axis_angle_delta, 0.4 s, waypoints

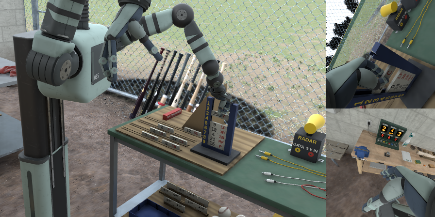R 398 -425 601, 48 -6 -88, -70 -63 -33, 81, tips 13 -10 103, 18 89 104, 3 90 105, -11 90 102. L 532 385 208, -9 1 -100, -49 -87 4, 2, tips 13 -31 104, 17 -46 106, 4 -45 105, -10 -44 102. Base. Camera 599 -1021 766, -22 90 -37, 96 26 7

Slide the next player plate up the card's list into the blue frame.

right position: -0.1 -0.1 0.0; rotation: 0.39 -0.87 0.31 0.1
left position: 0.0 -0.1 -2.9; rotation: 0.47 -0.88 -0.03 0.1; gripper: 0.0; thumb: 0.2 -2.6 -1.3; index: 0.0 1.9 -0.9; middle: 0.0 0.6 -0.3; ring: 0.0 0.3 -0.1
base: 0.0 0.1 0.0
